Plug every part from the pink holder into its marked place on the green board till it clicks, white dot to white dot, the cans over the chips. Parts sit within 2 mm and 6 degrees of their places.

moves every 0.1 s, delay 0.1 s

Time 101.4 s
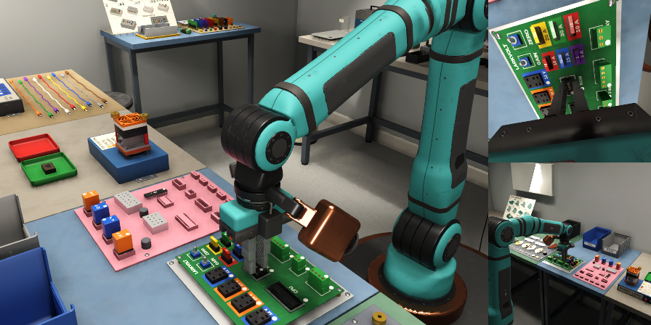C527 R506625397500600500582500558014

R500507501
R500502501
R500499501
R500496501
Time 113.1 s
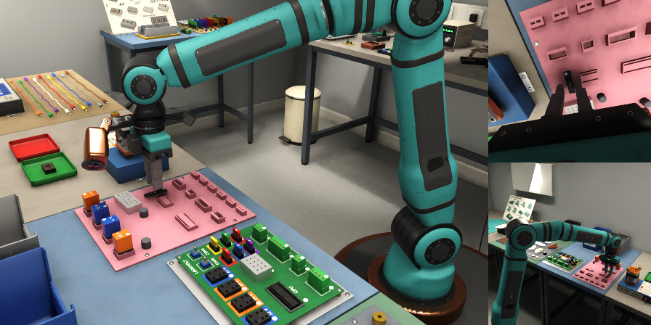C527 R452623464500600500555500417022

hold
hold
hold
hold
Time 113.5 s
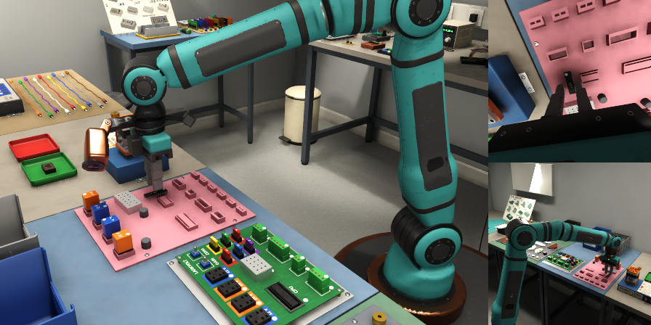C527 R452623464500600500555500417022

R501499499
R501499498
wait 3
R501502500
R501505500
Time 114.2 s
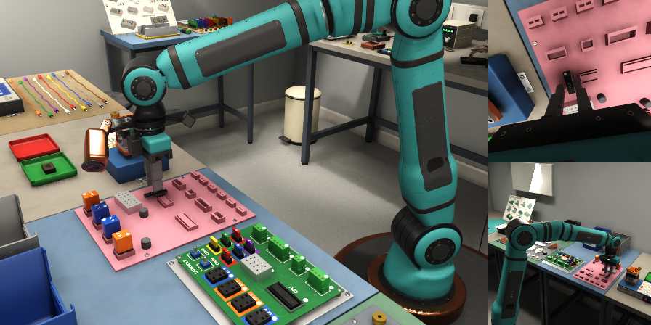C527 R452623463500600500555500417022

R501508500
R501509500
R501508500
R501506500
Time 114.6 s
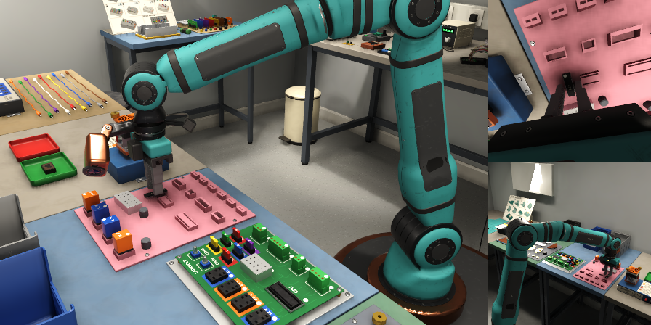C527 R452626463500600500555500417022

hold
R501501500
hold
R501499500500500500478
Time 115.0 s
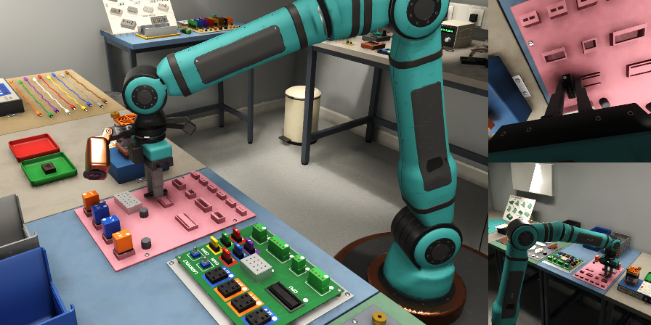C527 R452628463500600500555500417022

hold
hold
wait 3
R501491500
R502483499
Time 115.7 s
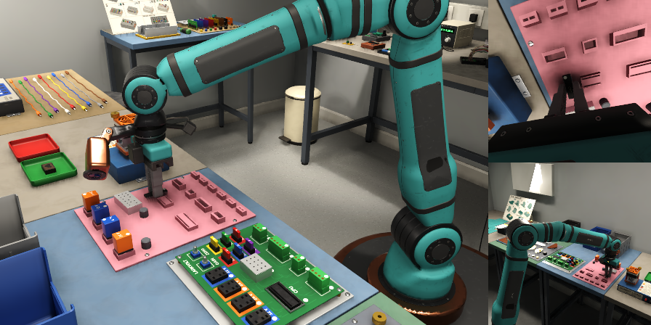C527 R452628463500600500555500417014

R505471495500502500500
R510465489500506500500
R521471475500514500500
R532482461500521500500
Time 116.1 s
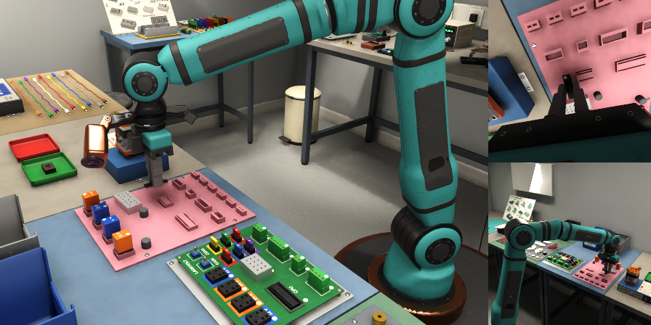C527 R454619461500600500552500415014

R543493447500528500500
R548498440500532500500
R551499437500534500500
R552499436500535500500
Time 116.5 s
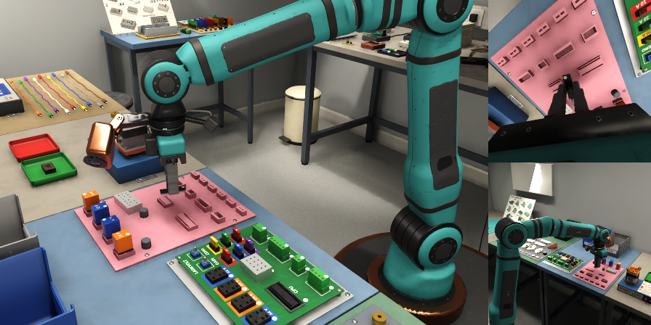C527 R467617445500600501524501403014

R552499436499535500500
R553499436499535500500
R552499437499535500500
R552499436499536500500
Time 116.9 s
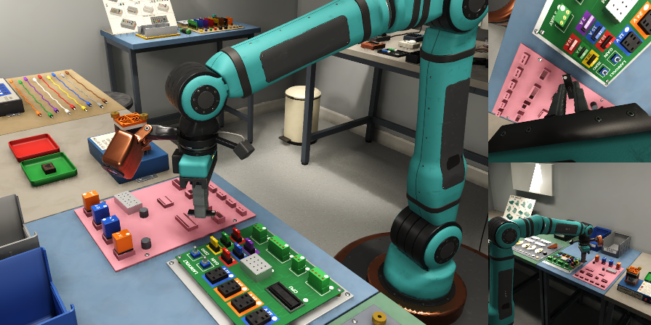C527 R483617424500600500485500401014

R552499436499536500500
R552498436499536500500
R552499437500535500500
R551500438500534499500
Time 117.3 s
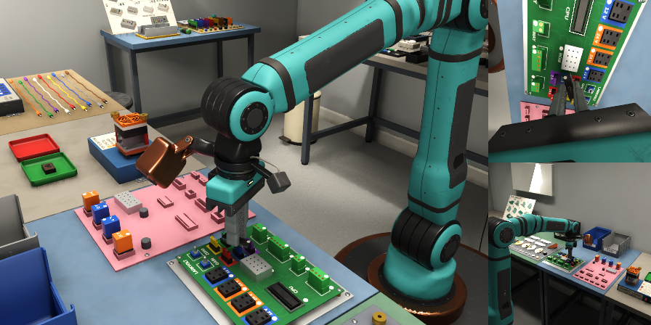C527 R500617403499600500447500415014

R546506444500531499500
R539511452499526499500
R526515468499518500500
R515514482499510500500
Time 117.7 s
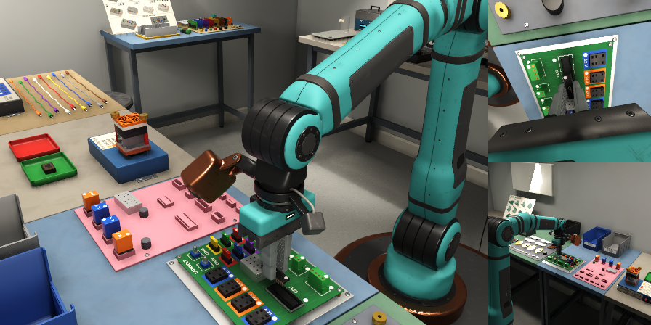C527 R514619385499600501422500437014

R506509494
R502505498
hold
hold
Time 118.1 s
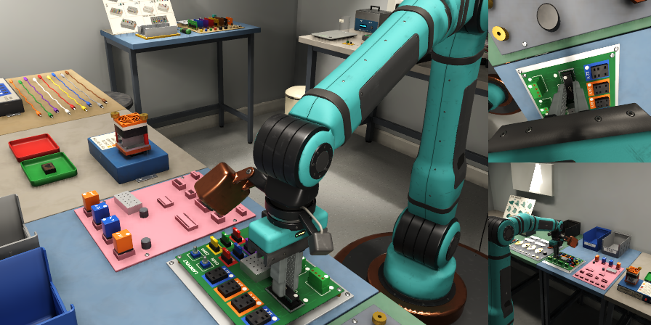C527 R517623382500600500418500442014

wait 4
R500498503
hold
hold
hold
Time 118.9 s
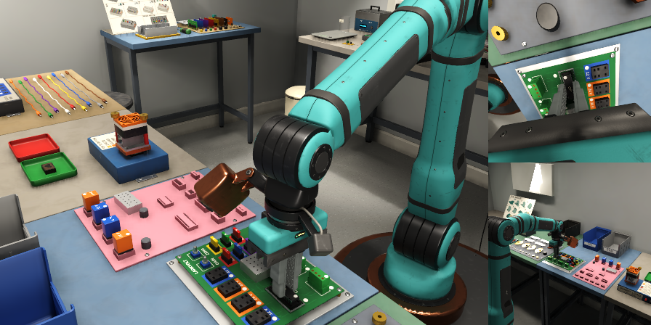C527 R516623382500600500419500442014

hold
R500500501
hold
R500502501
R501504501
R501507501
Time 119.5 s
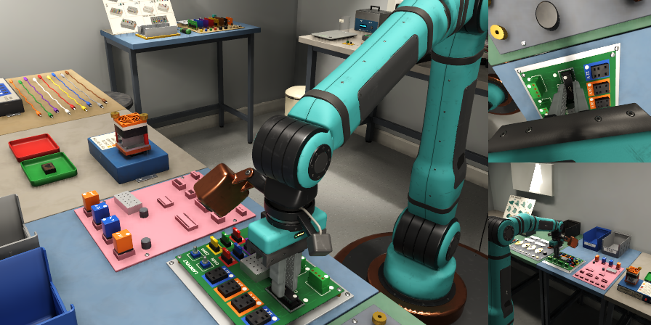C527 R516623382500600500419500442014

R501509501
R500510501
R500512501
R500512501
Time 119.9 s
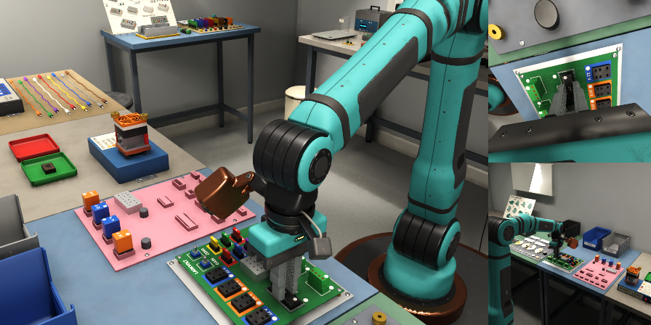C527 R516625382499600500419499442014

hold
R500507501
R500502501
R500499501
